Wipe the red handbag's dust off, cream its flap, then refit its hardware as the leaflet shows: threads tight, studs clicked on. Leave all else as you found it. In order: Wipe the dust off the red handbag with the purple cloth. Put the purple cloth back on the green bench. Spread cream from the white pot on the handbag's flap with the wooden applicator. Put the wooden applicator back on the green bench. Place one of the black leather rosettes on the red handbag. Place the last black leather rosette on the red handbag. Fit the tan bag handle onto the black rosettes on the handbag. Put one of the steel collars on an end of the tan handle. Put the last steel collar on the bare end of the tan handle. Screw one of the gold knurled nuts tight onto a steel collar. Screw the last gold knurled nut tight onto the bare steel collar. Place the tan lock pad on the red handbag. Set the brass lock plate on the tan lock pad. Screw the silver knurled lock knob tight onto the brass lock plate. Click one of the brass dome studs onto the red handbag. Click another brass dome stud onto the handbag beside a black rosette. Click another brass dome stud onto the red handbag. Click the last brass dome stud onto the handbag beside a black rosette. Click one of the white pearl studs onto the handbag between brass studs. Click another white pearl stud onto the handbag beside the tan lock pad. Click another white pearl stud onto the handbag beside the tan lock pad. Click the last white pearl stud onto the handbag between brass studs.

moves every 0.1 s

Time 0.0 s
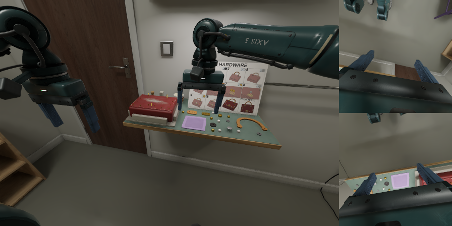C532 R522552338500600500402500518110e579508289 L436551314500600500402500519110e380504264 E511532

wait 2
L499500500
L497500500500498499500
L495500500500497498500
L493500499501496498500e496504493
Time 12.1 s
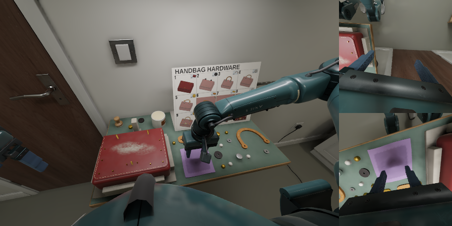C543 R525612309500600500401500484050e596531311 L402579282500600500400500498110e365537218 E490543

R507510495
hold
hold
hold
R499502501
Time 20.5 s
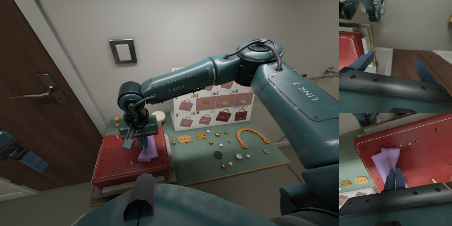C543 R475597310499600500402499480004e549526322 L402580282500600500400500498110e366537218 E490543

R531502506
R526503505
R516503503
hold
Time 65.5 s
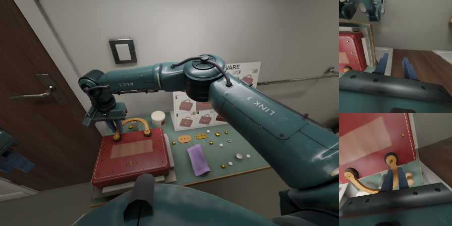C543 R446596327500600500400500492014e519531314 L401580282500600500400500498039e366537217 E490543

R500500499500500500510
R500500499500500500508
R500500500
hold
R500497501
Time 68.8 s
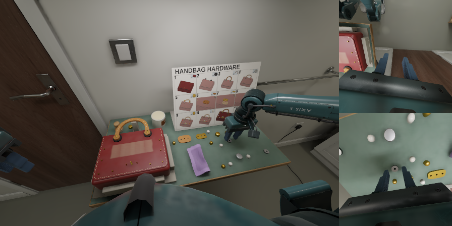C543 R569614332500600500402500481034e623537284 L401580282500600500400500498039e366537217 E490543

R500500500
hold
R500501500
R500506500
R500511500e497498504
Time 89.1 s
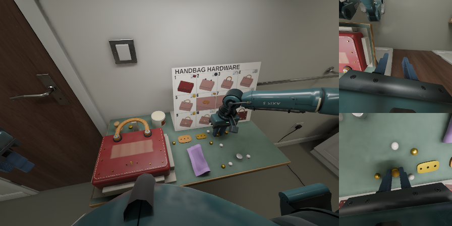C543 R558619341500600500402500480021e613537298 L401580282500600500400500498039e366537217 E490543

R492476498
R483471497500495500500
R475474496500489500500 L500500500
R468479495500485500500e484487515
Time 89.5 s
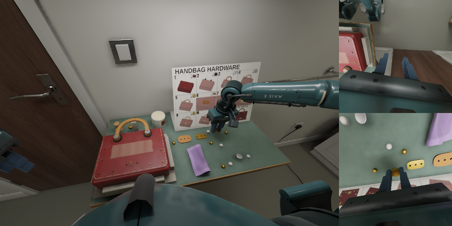C543 R551609339500600500404500473021e612534299 L401580282500600500400500498039e366537217 E490543

R464484494500483500500e482489517
R461486493500482500500e478491519
R459486492500482500500
R458487492500482500500
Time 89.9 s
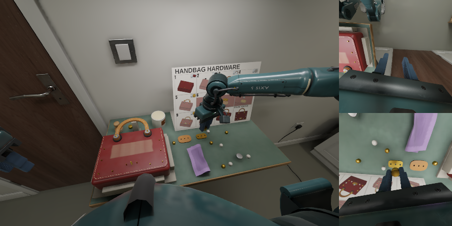C543 R535602336500600500413501450021e602529307 L401579282500600500400500498039e366537217 E490543

R457487493500482501500
R457487493499482501500
R457487492499482500500
R457487492500482500500e464491516
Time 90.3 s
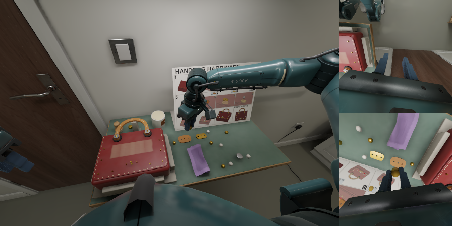C543 R517597333500600500430500429021e589527315 L401579282500600500400500498039e366537217 E490543

R457487492501482501500e465490513
R457486493500482501500
R458487493500483500500
R458487493500483500500
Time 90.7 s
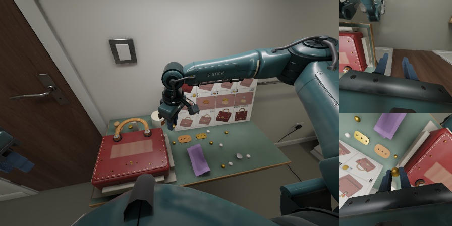C543 R502592330500600500448500415021e573524320 L401579282500600500400500498039e366537217 E490543

R457487492500482500500
R458487492500482501500
R461488492500484501500
R469491494500487500500
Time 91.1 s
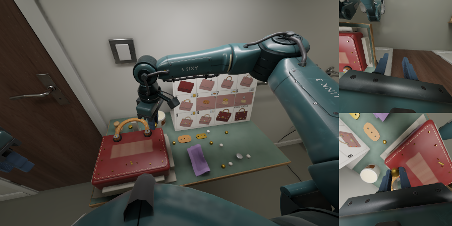C543 R482586325500600500474500403021e557523322 L401579282500600500400500498039e366537217 E490543

R479493496500491500500
R490497499
R497499500
Re499496499
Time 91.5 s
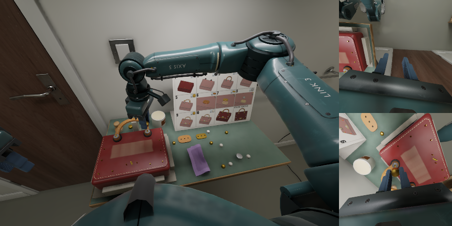C543 R476584324500600500482500402021e551523321 L401579282500600500400500498039e366537217 E490543

hold
R500499500500499500500
hold
hold
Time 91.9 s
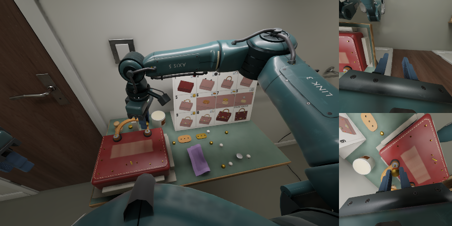C543 R476584324500600500483499401021e551521321 L401579282500600500400500498039e366537217 E490543

R500509501
R500518502
R500519501
R499514500
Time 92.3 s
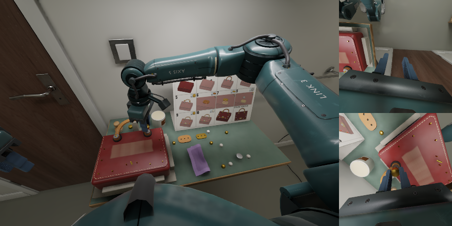C543 R476589325500600499483499402021e551524322 L401579282500600500400500498039e366537217 E490543

R499511500501500500500
R500510500
hold
hold
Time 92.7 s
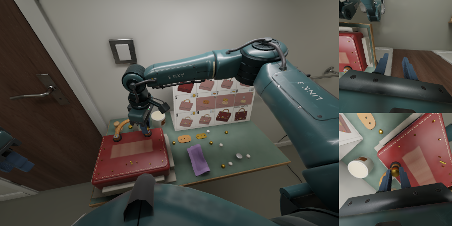C543 R476592325500600501483501402021e550525322 L401579282500600501400500498039e365537218 E490543

R501496500
R501486500
R500479500
R500480500
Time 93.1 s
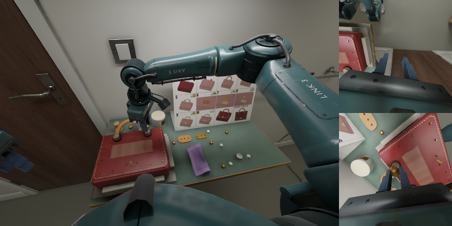C543 R476587325500600500483500402021e551523322 L401579282500600500400500498039e366537217 E490543

R500488501
hold
hold
hold
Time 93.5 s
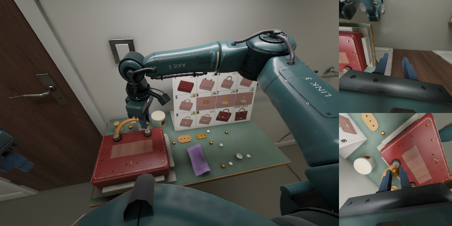C543 R476584325500600500483500402021e551522321 L401579282500600500400500498039e366537217 E490543

R500509499
R499517499
R499519499
R500514500
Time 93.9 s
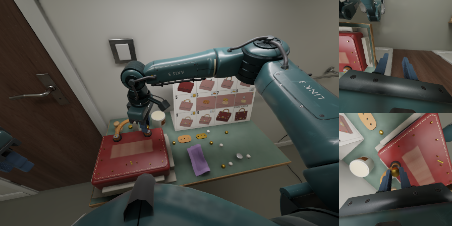C543 R476590325500600500483500402021e551525322 L401579282500600500400500498039e366537217 E490543

R500511500
R500509500
R500506500
hold
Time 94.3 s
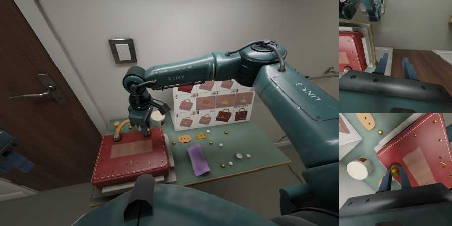C543 R476593325500600500483500402021e551527322 L401579282500600500400500498039e365537218 E490543

hold
R499501501500523500500e499495499
R499501501500546500500
R500501501500557500500
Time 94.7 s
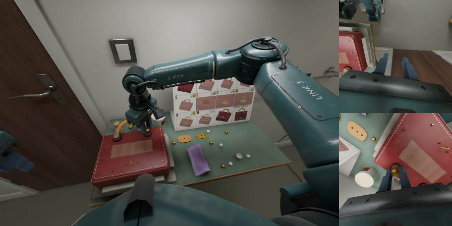C543 R476593325500600500445500417021e550525322 L401579282500600500400500498039e365537218 E490543

R500501501500558501500
R500501501500559500500e499491498
R500501500500558500500
R500501500500558500500
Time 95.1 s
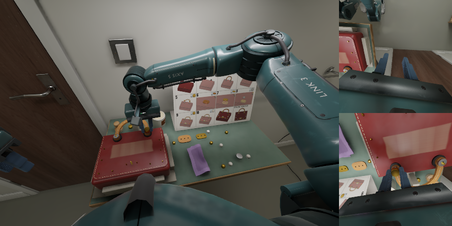C543 R476593325500600500401500485021e550522321 L401579282500600500400500498039e366537218 E490543

R500501500500558500500
R500501500501558500500
R500501500501557500500e497489497
R500501500500557500500
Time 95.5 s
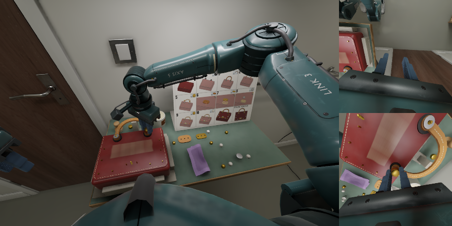C543 R477593325500600500422500563021e549519320 L401579282500600500400500498039e365537218 E490543

R500501500500558500500
R499501500500557500500
R499501500500555500500e496489496
R499501500500542500500
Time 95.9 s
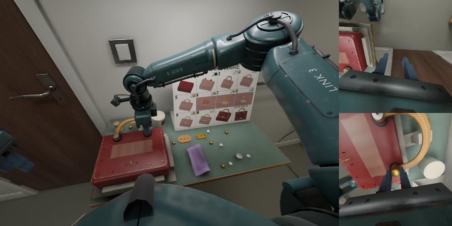C543 R477593325500600500491500600021e548515319 L401579282500600500400500498039e365537218 E490543

R499500500500528500500
R499500500500521500500
R499500500500519500500
R499500500500519500500
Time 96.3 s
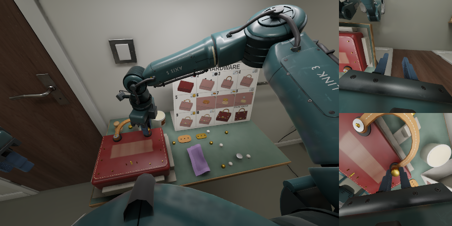C543 R477593325500600500522500598021e547513318 L401579282500600500400500498039e365537218 E490543

R499500500500521500500
R499500500500534500500
R499500500500548500500e494488495
R499500500500556500500
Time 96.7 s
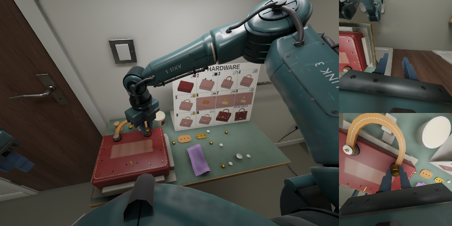C543 R477593325500600500570500571021e546510317 L401579282500600500400500498039e365537217 E490543

R498500500501557500500
R498500500501557500500
R498500500500557500500
R498500500500557500500e489485490
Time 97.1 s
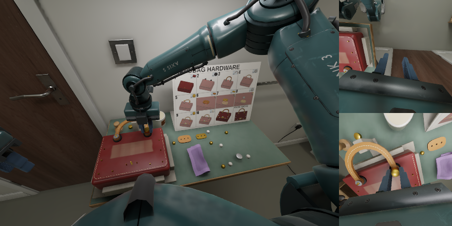C543 R476594324500600500600500496021e543505314 L401580282500600500400500498039e365537217 E490543

R498500500500557500500
R498500500500557500500
R498499501500557500500
R498499501500557500500
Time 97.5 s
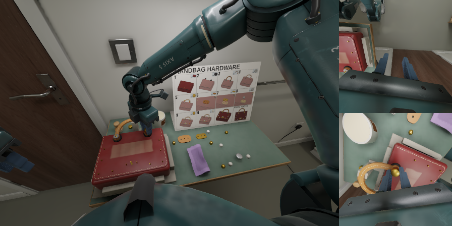C543 R476593325500600500565500424021e538499310 L401579282500600500400500498039e365537217 E490543

R498499501500554500500
R498499500500535500500
hold
hold
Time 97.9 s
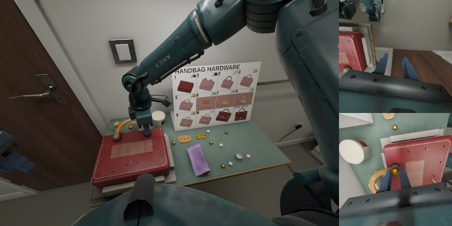C543 R476594325500600500529500404021e535495306 L401579282500600500400500498039e365537217 E490543

hold
R499499500500477500510
R499499500500454500509
R500500500500442500500
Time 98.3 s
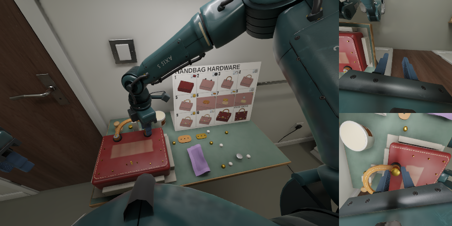C543 R476593325500600500557500418030e537497309 L401579282500600500400500498039e366537217 E490543

R501500500500443500500
R501500500500443500500
R500501500500442500500
R500501500500443500500
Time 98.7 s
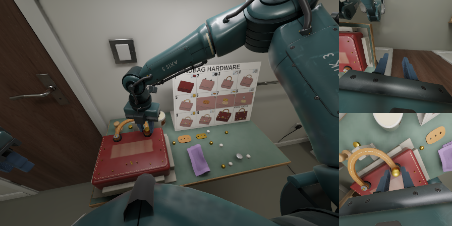C543 R476593325500600500599500487030e542504314 L401579282500600500400500498039e366537217 E490543

R500500500500443500500e507511507
R500500500500444500500
R500500500500443500500
R500500500500443500500
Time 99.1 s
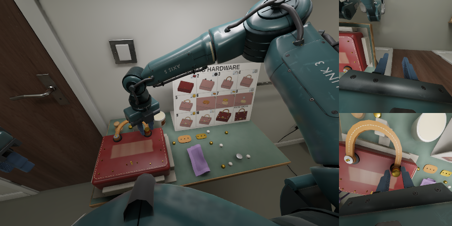C543 R476593325500600500569500572030e545509317 L401580282500600500400500498039e366537217 E490543

R500500500500443500500
R500501500500443500500
R500500500500443500500e505510504
R500500500500442500500
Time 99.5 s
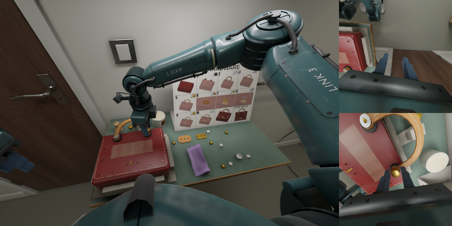C543 R476593325500600500494500600030e547514319 L401580282500600500400500498039e366537217 E490543

R500500500499442500500
R500501500499442500500
R500501500500443500500e503507502
R500500500500444500500
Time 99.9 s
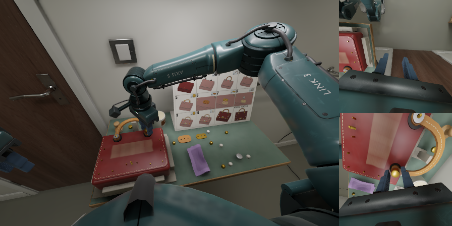C543 R476593325500600500422500562030e549519320 L401580282500600500400500498039e366537217 E490543

R500499500500444500500
R500500500500443500500
R500501500500442500500
R500501500500443500500e501505501
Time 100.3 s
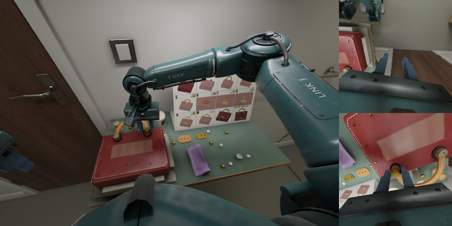C543 R476593325500600500401500484030e550523321 L401579282500600500400500498039e366537217 E490543

R500500500500443500500
R501500500500443500500
R500500500500443500500
R500500500500443500500
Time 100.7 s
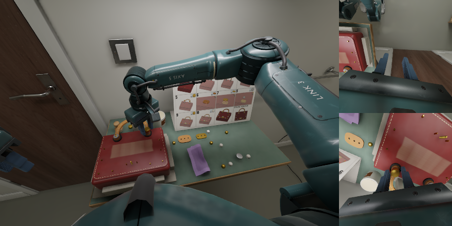C543 R476593325500600500445500417030e551525322 L401579282500600500400500498039e365537217 E490543

R500500500500446500500
R500500500500465500500
hold
hold
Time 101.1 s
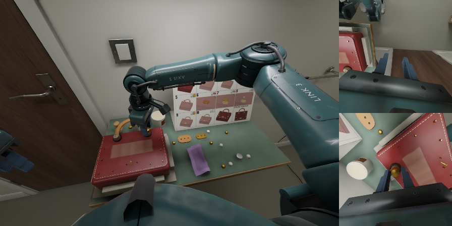C543 R476593325499600500483500402030e551527322 L401579282500600500400500498039e366537217 E490543

hold
R500500500500523499470e498494499
R500500500500546499500
R500500500500556500500
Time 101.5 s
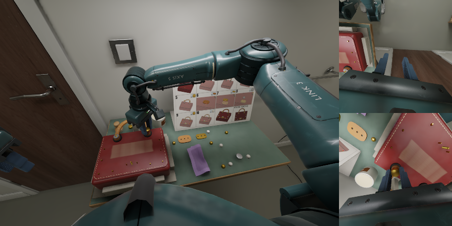C543 R476593325501600500452500412022e550526322 L401579282500600500400500498039e366537217 E490543

R500500500500557501500
R500500499500557500500e499491498
R500500499500558500500
R500500499500557500500
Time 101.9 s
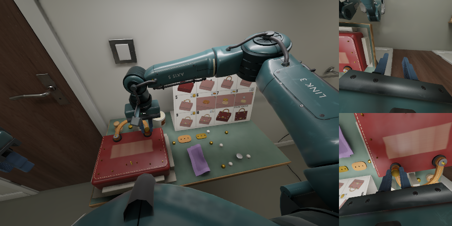C543 R476593325500600500403500476021e550523321 L401579282500600500400500498039e366537217 E490543

R499500499500557500500
R499500499500557500500e497491498
R499500499500557500500
R499500500500558500500
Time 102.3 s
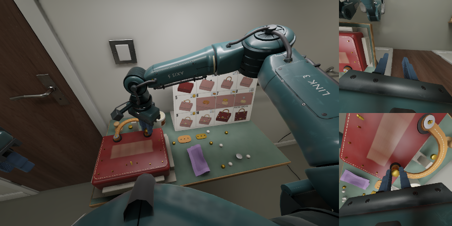C543 R477594325500600500416500555021e549520321 L401580282500600500400500498039e365537217 E490543

R499500500500557500500
R499500500500557500500e495488496
R498500500500557500500
R498500500500558500500
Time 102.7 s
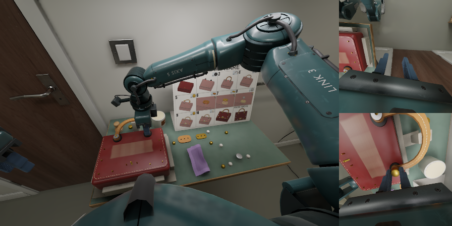C543 R477594325500600500495500600021e548515319 L401580282500600500400500498039e365537217 E490543

R498500500500555500500
R498500500500542500500
R498500501500527500500
R498500501500520500500
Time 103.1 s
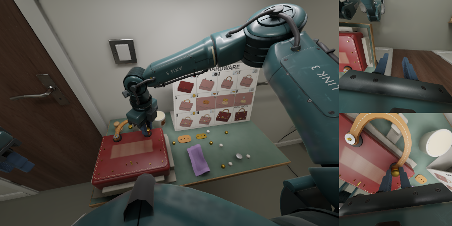C543 R477594325500600499548500588021e547513318 L401580282500600500400500498039e365537217 E490543

R498500501501519500500
R498499500501519500500
R498499500500521500500e496492496
R498499500500534500500
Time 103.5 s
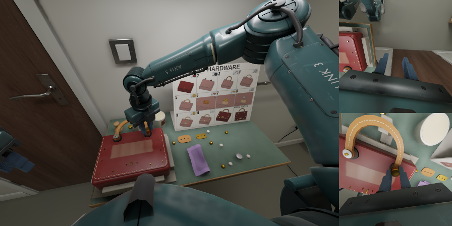C543 R477594325500600500568500573021e546510317 L401580282500600500400500498039e365537217 E490543

R498499500501548500500
R498499501501555500500
R499499501500557500500
R499499501500557500500
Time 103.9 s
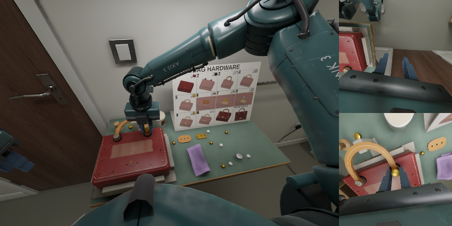C543 R477594325500600500600500507021e543506315 L401579282500600500400500498039e365537217 E490543

R499499501501557500500e489483489
R499499500501557500500
R499499500500557500500
R499499500500557500500
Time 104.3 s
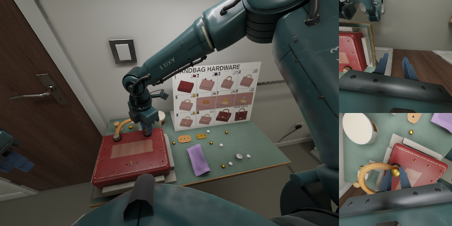C543 R476594325500600500565500424021e539499310 L401579282500600500400500498039e366537217 E490543

R499499500500553500500
R499498500500534500500
hold
R500498500500502500500
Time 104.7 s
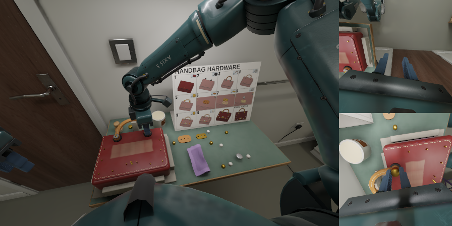C543 R476594325500600500529500404021e536496307 L401579282500600500400500498039e366537217 E490543

hold
R500499500500496500510
R500499500500477500509
R500499500500456500500
